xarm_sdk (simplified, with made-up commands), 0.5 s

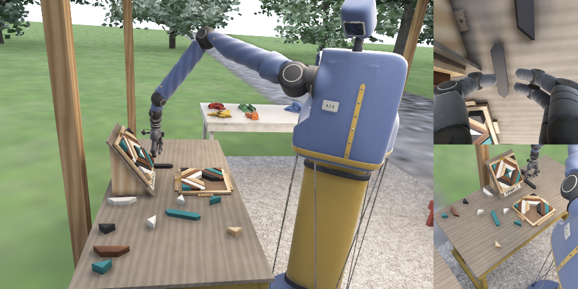R 131 -1003 916, 2 2 -100, -90 -44 -3, 32, tips 0 -28 158, 15 27 160, -15 27 160. Base. Camera 1479 120 1659, -83 -44 -35, -49 87 6
arm.set_servo_cartesian([130.9, -1002.8, 915.5, -178.5, 0.8, -63.8])
arm.set_gripper_position(180)
arm.move_thumb(0.0, -28.1, 158.4)
arm.move_index(15.2, 26.7, 160.0)
arm.move_middle(-15.2, 26.5, 160.1)
base.move(0.0, 0.0, 0.0)

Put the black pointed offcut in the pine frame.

arm.set_servo_cartesian([134.5, -980.6, 876.7, -179.8, 0.0, -53.4])
arm.move_thumb(0.0, -28.2, 158.1)
arm.move_index(15.2, 26.8, 159.8)
arm.move_middle(-15.2, 26.2, 159.9)
